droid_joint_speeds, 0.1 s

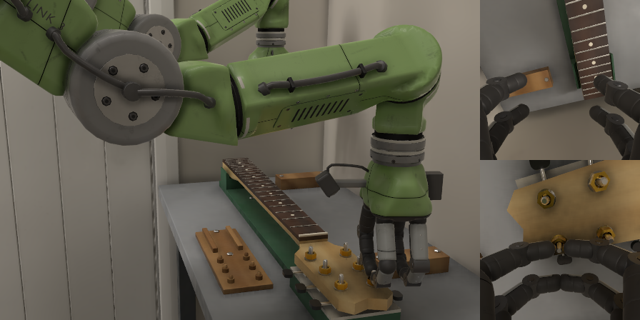R joints -9 -16 55 58 139 120 70, 475 -134 914, 0 0 -100, 21 98 0, 7, tips 18 -12 131, 18 12 131, -18 6 129, -18 -6 129. L joints 28 3 45 65 119 149 76, 482 412 1015, 0 0 -100, -97 26 0, 66, tips 19 41 146, 18 -41 146, -18 -41 146, -18 41 146. Torso joints 845. Base. Camera 159 -706 1222, 22 94 -24, 97 -23 0

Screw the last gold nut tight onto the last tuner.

[0.02, -0.02, -0.03, 0.06, 0.02, 0.01, 0.22, 1.00, 0.000, 0.000, 0.000, 0.000, 0.000, 0.000, 0.000, 0.000, 0.000, 0.000, 0.000, 0.000, 0.00, 0.00, 0.00, 0.00, 0.00, 0.00, 0.00, 0.47, 0.000, 0.000, 0.000, 0.000, 0.000, 0.000, 0.000, 0.000, 0.000, 0.000, 0.000, 0.000, 0.000, 0.000, 0.000, 0.00]
